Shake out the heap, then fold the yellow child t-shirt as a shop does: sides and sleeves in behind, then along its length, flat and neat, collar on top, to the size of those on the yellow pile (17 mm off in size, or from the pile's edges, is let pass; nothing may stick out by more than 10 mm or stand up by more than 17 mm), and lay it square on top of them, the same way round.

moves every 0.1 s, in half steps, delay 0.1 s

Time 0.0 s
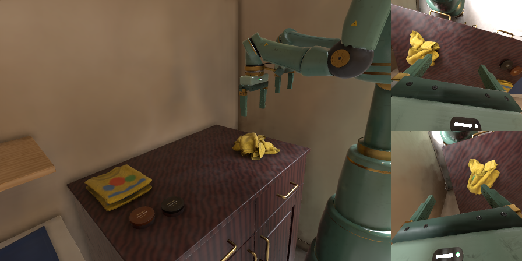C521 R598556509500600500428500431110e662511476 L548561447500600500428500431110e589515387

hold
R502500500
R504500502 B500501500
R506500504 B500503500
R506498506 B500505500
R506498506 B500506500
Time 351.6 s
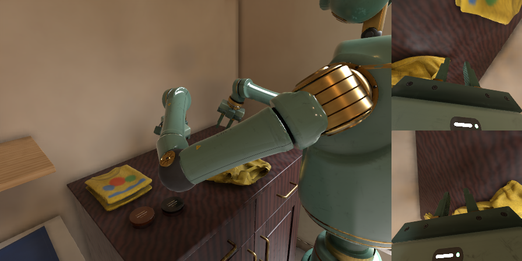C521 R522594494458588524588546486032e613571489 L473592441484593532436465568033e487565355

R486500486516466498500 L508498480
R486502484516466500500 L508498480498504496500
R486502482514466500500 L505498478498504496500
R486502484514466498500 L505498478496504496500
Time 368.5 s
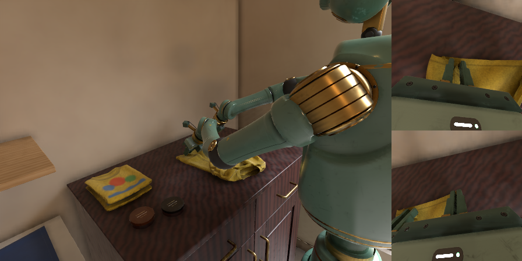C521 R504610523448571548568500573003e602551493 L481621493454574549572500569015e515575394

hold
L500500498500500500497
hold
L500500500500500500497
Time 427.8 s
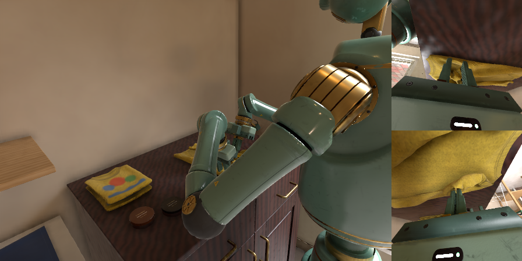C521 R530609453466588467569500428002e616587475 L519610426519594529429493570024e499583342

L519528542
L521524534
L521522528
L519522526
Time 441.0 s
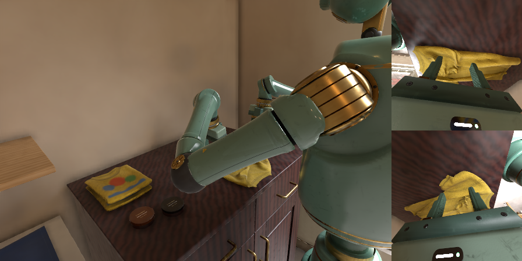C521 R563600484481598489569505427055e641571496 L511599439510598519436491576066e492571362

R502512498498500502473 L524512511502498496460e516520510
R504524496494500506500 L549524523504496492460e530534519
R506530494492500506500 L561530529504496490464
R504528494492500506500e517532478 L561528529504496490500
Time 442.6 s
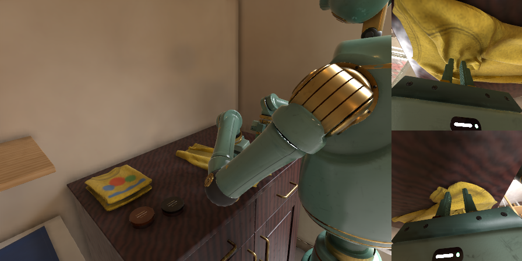C521 R564619481473594478569503427028e648585484 L538619454523594526430497571016e512589371

R498512498
L502504500
hold
hold
R502500500500500500497
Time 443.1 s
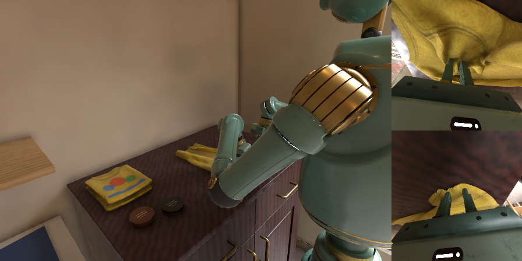C521 R563622481473594478569503427028e648587483 L539622454522594526430497571016e514590371

hold
R500500500500500500497
R500498498500500500497
R500498498500500500497
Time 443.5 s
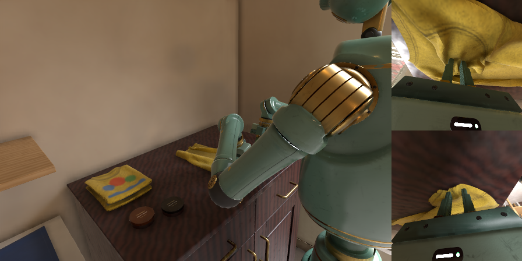C521 R563622481473594478569503427022e648587483 L539622454522594526430497571016e514590371

R500498500500500500497
R500500500500500500497
R500500500500500500497
R502500500500500500497
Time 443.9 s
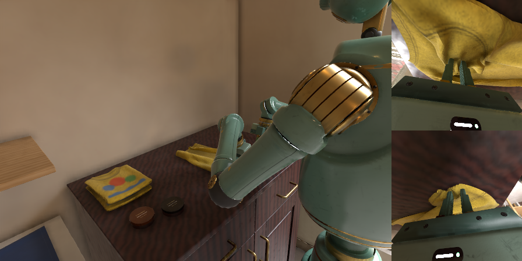C521 R563622481473594478569503427016e648586483 L539622454522594526430497571016e514590371

R502498500500500500497
R500498498500500500497
R500500498500500500497
R500500500
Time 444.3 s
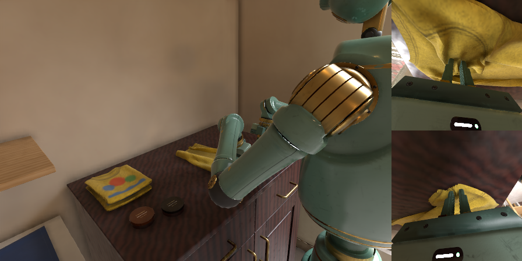C521 R563622481473594478569503427010e648586483 L539622454522594526430497571016e514590371

R500500500500500500497
hold
R500498500500500500497
hold
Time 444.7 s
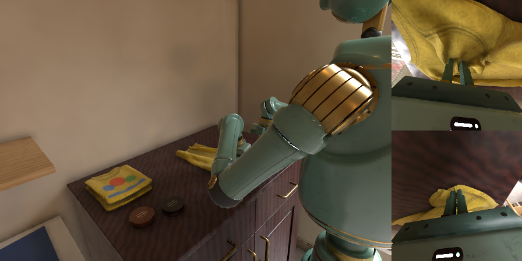C521 R563622481473594478569503427002e648586483 L539622454522594526430497571016e514590371

hold
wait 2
R506494500
R512490502
R514486502
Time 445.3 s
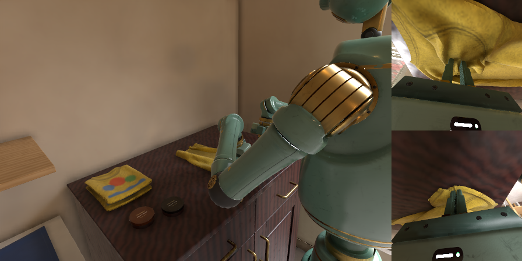C521 R564621481473594478568503427002e649586483 L539622454522594526430497571016e514590371

R514486502
R518490502500504498500
R522494501498506498500e520498498
R522494499498508498500
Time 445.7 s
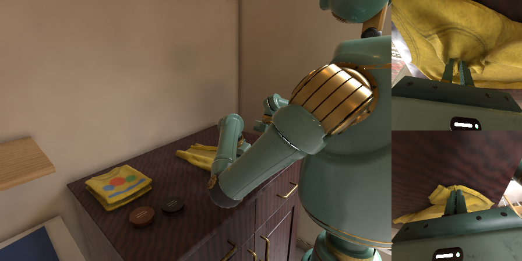C521 R567619482473594479567502426002e652584484 L539622454522594526430497571016e514590371

R520496500498508498500
R512496500498506498500
hold
hold
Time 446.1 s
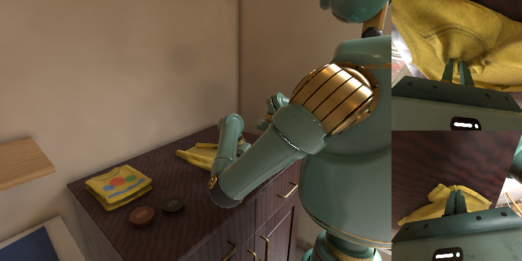C521 R571618482473594478563500423002e656584484 L539622454522594526430497571016e514590371

hold
R498490494502498500500 L502500500500500500517
R494478490504496498500
R492472490504496498500
R490472490504496498500 L498496498
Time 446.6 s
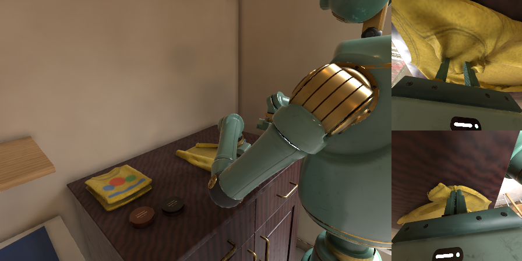C521 R570616481474594479564501424002e654583485 L539622455522594526430497571033e514590371

R484472484506496496500 L496484496
R477470479508498494500 L494472494
R475470475506500492500 L492468490
R473472475506500492500 L488466488
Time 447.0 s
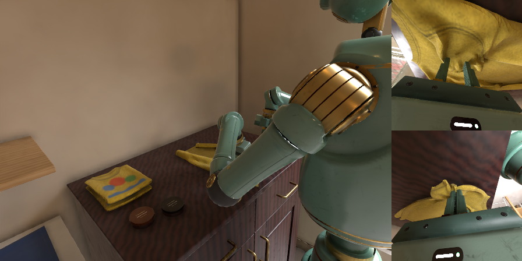C521 R567610478477596483566502425002e649580489 L538619454522594527430496571033e512589371

R471478473508498492500 L471458479500502502500
R469484471510498492500e442490507 L455450465502502502500
R469488469510500490500 L445446457502504502500
R469492469510500490500 L443448457502504502500e457470465
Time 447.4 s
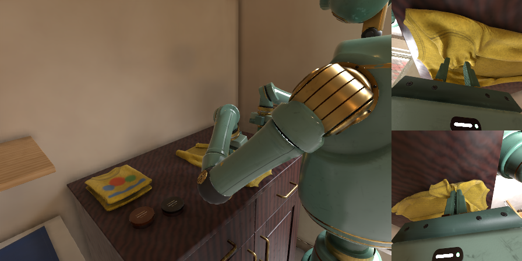C521 R561606472483598488567503426002e637576492 L533611449521594527430495572033e506585368

R469500469510500490500 L443458461500504504500e463472467
R469508469510500490500 L443470463498504506500e467474467
R469512469510500490500 L441474465498504506500e469474467
R469512471510500492500 L445476467498504506500e473476469
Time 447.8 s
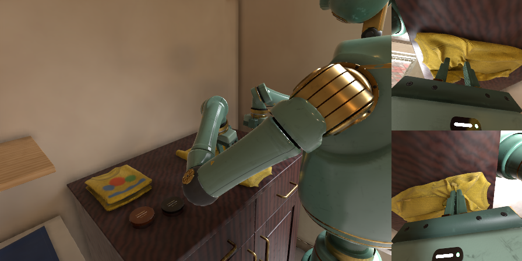C521 R555605467490599494567503425002e624573492 L523603442520594528432493573033e497579360

R473518475510500492500 L465484479
R477522479510500490500
R482524480510500490500
R482524482510500492500
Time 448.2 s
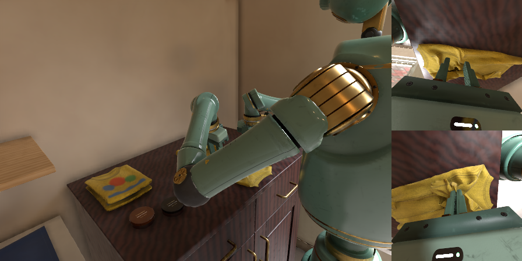C521 R549610460498600503567503426002e614572488 L513599437518595526434492575033e494576356

R488520486508500494500
R492516490506500494500
R494514492504500496500
R494514494504500496500
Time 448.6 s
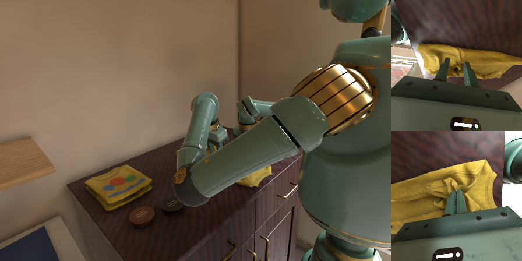C521 R546614457504600509567504426002e607572485 L513599437518595526434492575033e494575356

R494516492504498496500
R496514494504498496500
R498508496
hold
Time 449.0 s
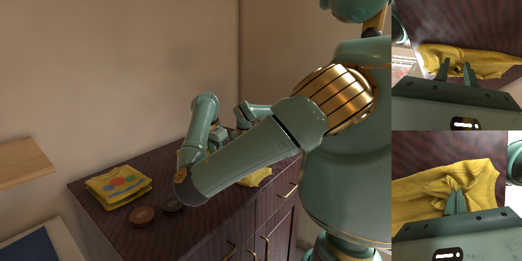C521 R544617456507599511568503426002e605573483 L513599437518595526434492575033e494575356

hold
hold
R496498494e494504492
R490498490
R486498490
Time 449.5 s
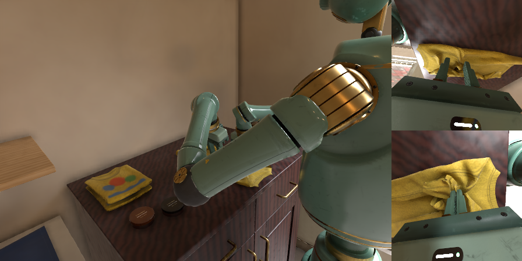C521 R544618456507599512568504426002e604573482 L513599437518595526434492575033e494575356

R486496490
R488498490
R488500490
R488500490
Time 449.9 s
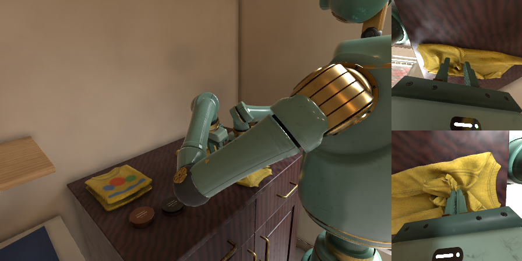C521 R541617454508599512567504426002e601573480 L513599437518595526434492575033e494575356

R488500490
hold
hold
hold
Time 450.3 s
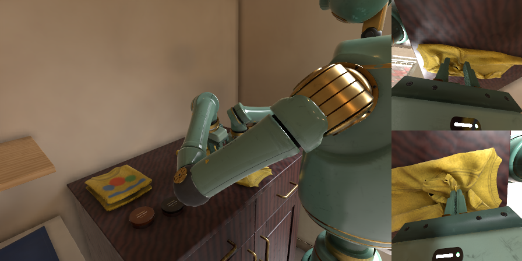C521 R539618452508599512568504426002e599573478 L513599437518595526434492575033e494575356

hold
R500500498500502500540 L500500500500500500522
R500502500500502500540
R500504500500500500540
R502504500500498500540
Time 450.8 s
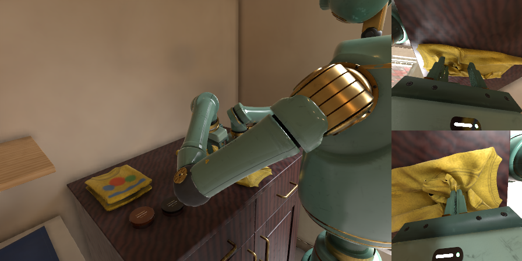C521 R539618452507599512567504426002e599573478 L513599437518595526434492575055e494576356

R502502500500500500540
R502498500500500500530
R502488502498500502500
R504476502494500506500
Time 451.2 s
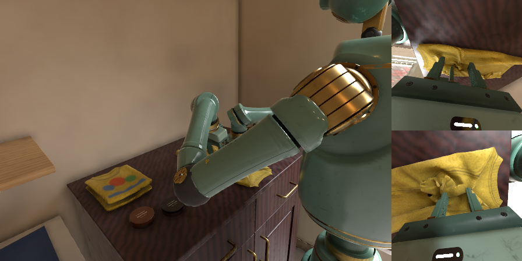C521 R539618452508599511567503426042e599573478 L513599437518595526434492575055e494576356

R504470504492500508500
R506470506490500510500e520502518 L502498500
R518470516488500512500e541508523 L510500510
R533470527486498516500e563512531 L518502520498498502500
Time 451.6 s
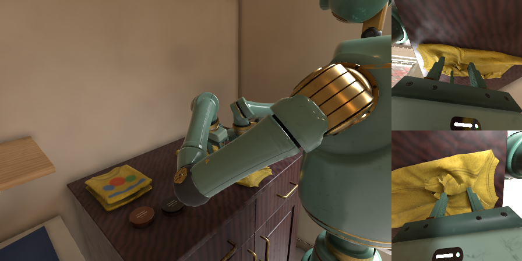C521 R540613453502600506567503426046e602572481 L513599437518595526434492575055e494576356

R541470535486498516500e573512532 L523502525
R543472535486498516500 L523502525498498500500
R541472535486498516500 L523502523498498500500
R541470535484498516500 L521502524496498500500
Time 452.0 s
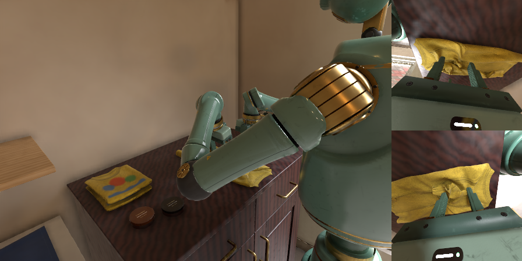C521 R547607459490599496568504426046e616575488 L518600442517595525433492574055e495576362

R541470535484498516500 L523502523
R539472533486498516500 L523502523498498500500
R524482519492498510500 L514500514
hold
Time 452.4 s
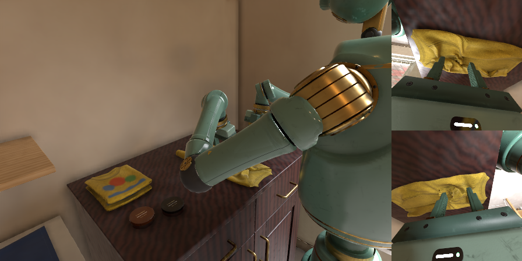C521 R555601467478596486568505427046e632576492 L522600447516596523432494574055e497575368

hold
hold
R512500508498500500481e514506498 L522508513496500500476
R526500513e528506499 L545516525492498500500
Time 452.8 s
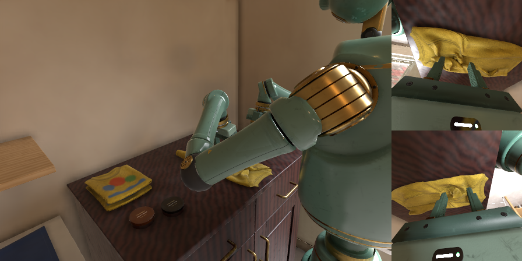C521 R556600468476596485569505427046e634576492 L522600447516596523432494573055e497575369

R532500517498500502500 L557518531492498502500
R530498515498500502500 L555518531492498502500
R528500515498500502500 L553518531492498500500e535504547
R526502513498500502500 L551520529494498500500e539508543
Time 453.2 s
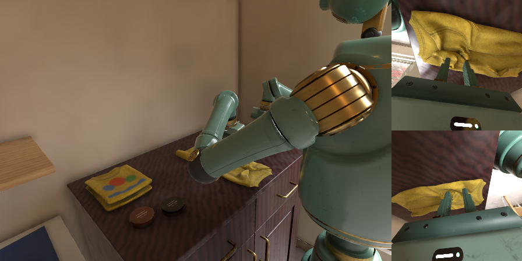C521 R562600471475595483568505427027e641576492 L532604453515597518431498573031e502575379

R522508509494500504500 L545524525e537512531
R518514506492500504500 L535530521498500500500e533516521
R514516504492500506500 L526536519
R512516504494500504500 L522534519
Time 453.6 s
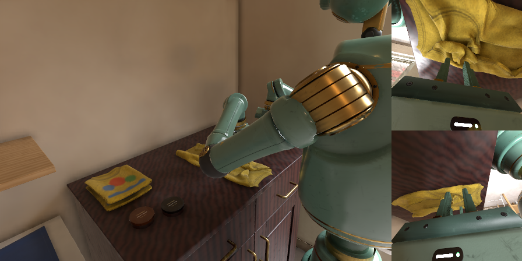C521 R567601473473594479568504427027e648578491 L541609459515598514431500572031e509577386

R508510502496500502500 L516528514
L506520504
L502518500
R500498500 L500518498
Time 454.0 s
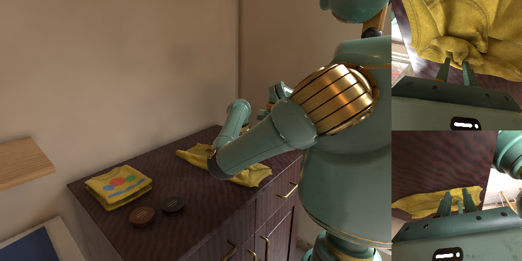C521 R568604474471593476568503427027e652580489 L545615462515598514431501572031e514580387

L500518500
L500516500
L500510500
hold
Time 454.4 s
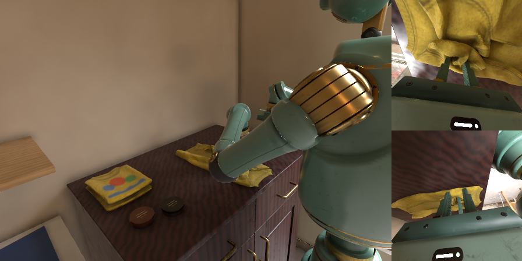C521 R568604474471593476568503427027e652580489 L545619462515598514431500572031e515582386

hold
L502498500500500500497
hold
L500500498500500500497
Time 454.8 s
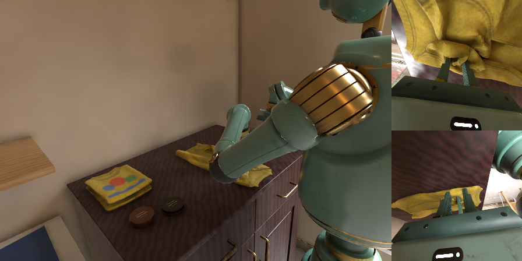C521 R568604474471593476568503427027e652580489 L545620462515598514431500572028e515582386

L500500498
L500500498500500500497
hold
L500498500500500500497
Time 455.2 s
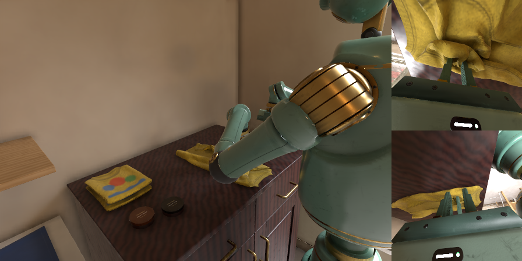C521 R568604474471593476568503427027e652580489 L545620462515598514431500572022e515582386

hold
L500500500502500500497
hold
L500500498500500500497
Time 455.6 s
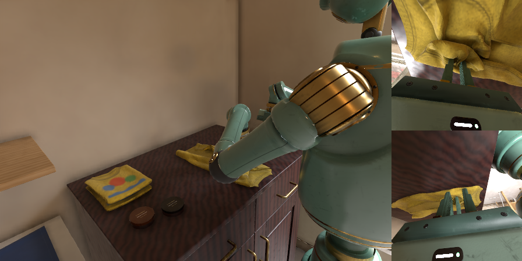C521 R568604474471593476568503427027e652580489 L545620462515598514431500572016e515582386

hold
L502498500500500500497
hold
L500500500500500500497
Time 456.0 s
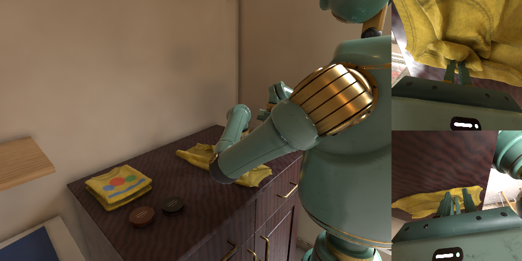C521 R568604474471593476568503427027e652580489 L545620462515598514431500572010e515582386

hold
L500500500500500500497
hold
hold
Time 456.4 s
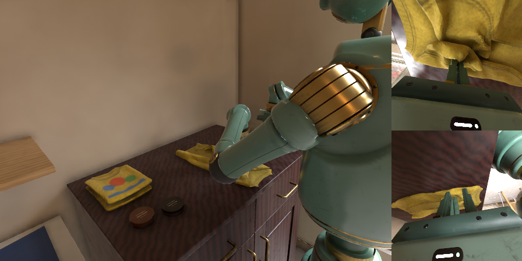C521 R568604474471593476568503427027e652580489 L545620462515598514431500572003e515582386

hold
L498488496502500498500
L496478494504500496500
L496474494504500496500
L494476494506500494500
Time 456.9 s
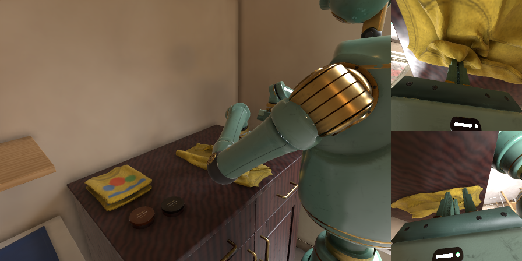C521 R568604474471593476568503427027e652580489 L544617461517597516431500572003e514582385

L488476488510500490500
L484476480512500486500e483514458
L477476477514500486500
R498502496 L477476477514500486500
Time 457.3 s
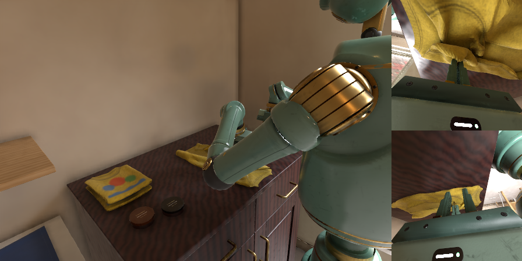C521 R568604474471593476568503427027e652580489 L541612458524594523431500572003e511583380

R486512490 L482484480512500488500
R474524483 L486494484508500490500
R465530477 L488500486508500492500
R465532477 L488502486506500494500
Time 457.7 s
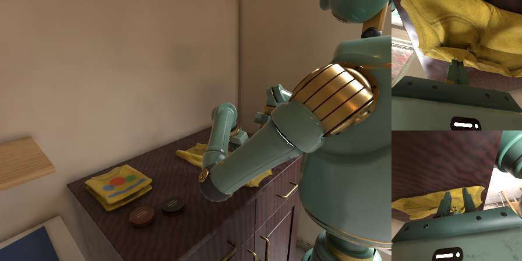C521 R565606472471593476568503427027e649582487 L538609455531590530431500572003e508585371

R465530477500500502500e469530473 L488500486506500494500
R469528479e471528473 L488498486506500494500
R482516486e482516482 L492498490
R494506494
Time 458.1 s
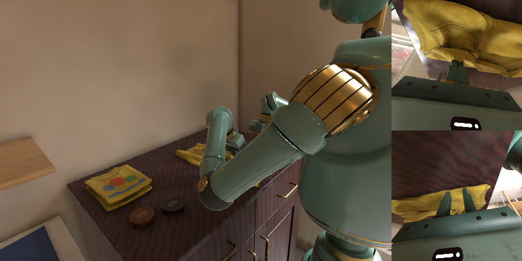C521 R558613467471593476569503427027e642587482 L535610452535587534431500572003e507587366

R500500500
hold
hold
hold
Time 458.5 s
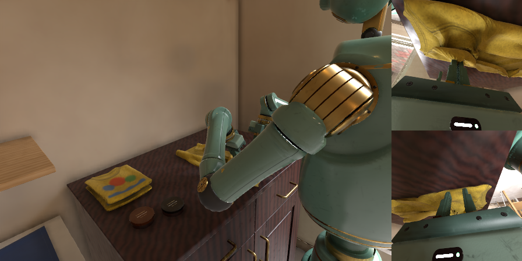C521 R557614467470592476568503427027e642588481 L535610452536587534431500572003e507587365

L508504506
L514508512
L516510514
L516508514
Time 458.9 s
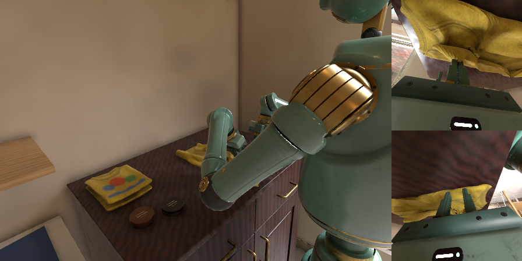C521 R557614467470593476568503427027e642588481 L537611453536587534431500572003e508588366

L516508514
L516508514
L514510514
L514512512e520512510
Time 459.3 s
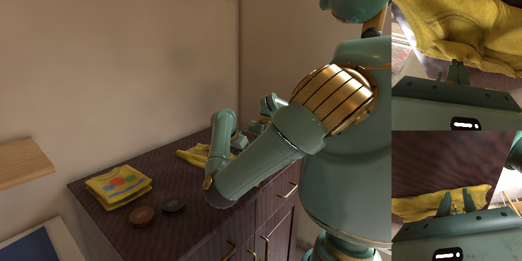C521 R557614467470593476568503427027e642588481 L539612456536587534431500572003e510588369

L514514512502500500500e520512508
L514512510e516508506
L508508506
hold
